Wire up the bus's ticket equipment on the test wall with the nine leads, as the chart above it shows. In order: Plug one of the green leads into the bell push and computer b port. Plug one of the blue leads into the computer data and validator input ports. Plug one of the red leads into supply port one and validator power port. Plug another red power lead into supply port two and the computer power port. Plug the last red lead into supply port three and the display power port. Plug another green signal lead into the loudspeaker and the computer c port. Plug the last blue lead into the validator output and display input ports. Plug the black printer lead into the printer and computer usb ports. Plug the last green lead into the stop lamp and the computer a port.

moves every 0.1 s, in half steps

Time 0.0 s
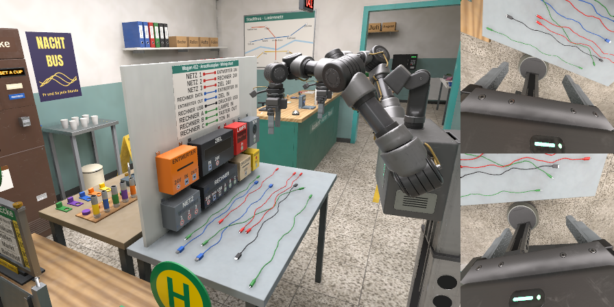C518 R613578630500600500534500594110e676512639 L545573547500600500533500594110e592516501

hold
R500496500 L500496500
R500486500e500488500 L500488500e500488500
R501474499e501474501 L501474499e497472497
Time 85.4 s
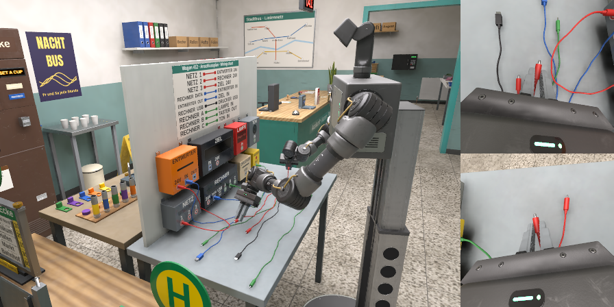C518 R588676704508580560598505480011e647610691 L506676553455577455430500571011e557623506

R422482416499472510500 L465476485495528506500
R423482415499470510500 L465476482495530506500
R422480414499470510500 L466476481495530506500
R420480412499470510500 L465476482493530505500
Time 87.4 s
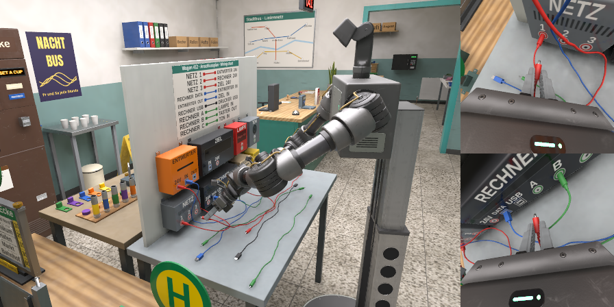C518 R506668614439576521561529574011e593623659 L471667544431572499528528592011e531594480

R432502414497472503500 L462500509490528493500
R444500431497476503500 L469502507491524495500
R459500450497482500500 L476502506493518496500e488478511
R480500474 L489500503
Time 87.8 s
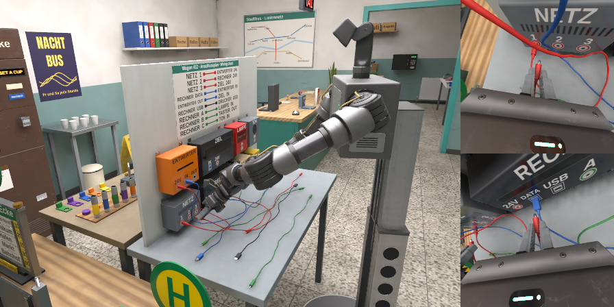C518 R493668599436576509547530583011e587625646 L464668545434575506544532584011e528589482

R495498493499496501500 L497498503
L501498501500500500500
R501500501
hold
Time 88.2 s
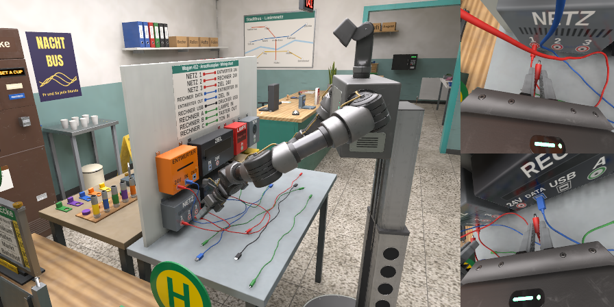C518 R493668598435576507545531583011e587625645 L464668546434575506546533583011e527588483

L499504504
L496516523
L492528541
L488530546
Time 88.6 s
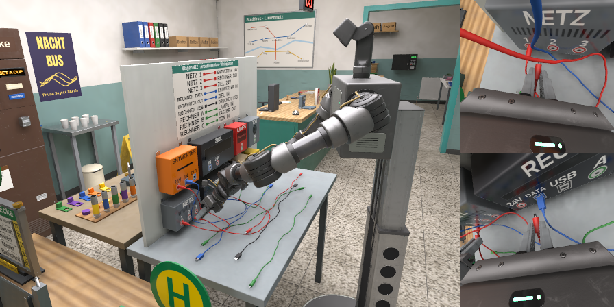C518 R493668598435576507545531583011e587625645 L463671550434575507545532583011e528590489

L487526539
L483516528
L484506515
L490502508500502500500
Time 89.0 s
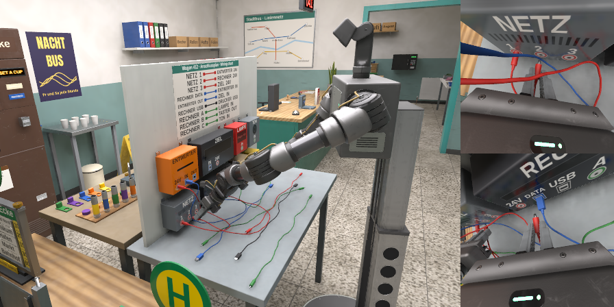C518 R493668598435576507545531583011e587625645 L460675556434575506545533583011e529592498

L497500503
hold
hold
L499498499
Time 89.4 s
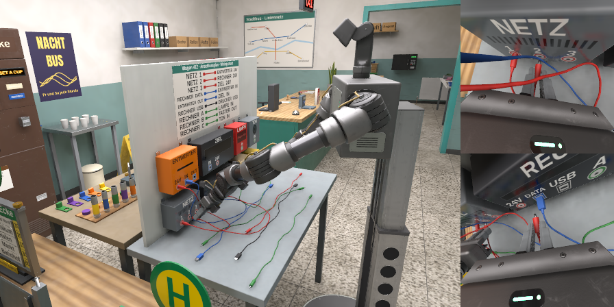C518 R493668598435576507545531583011e587625645 L459675557434575507546533582011e529592499

L492498503
L485500508
L481500512
L481500512
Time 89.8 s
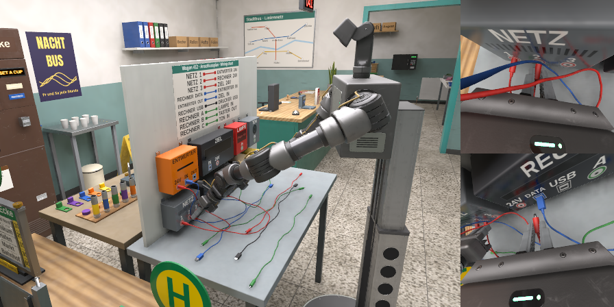C518 R493668598435576507545531583011e587625645 L457675558435576506546533582011e529592502

L479498511
L479498511
L477498511
L477500511
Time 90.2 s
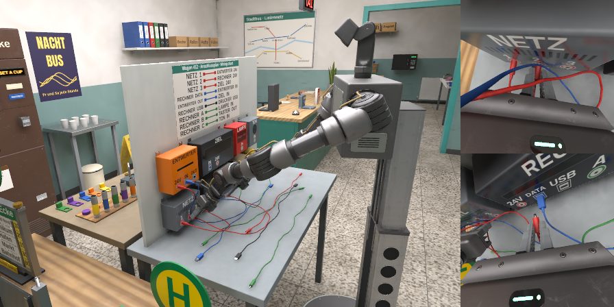C518 R493668597435576507545531584011e587625645 L455675559436576506547533582011e530592505

hold
L482498508
hold
hold
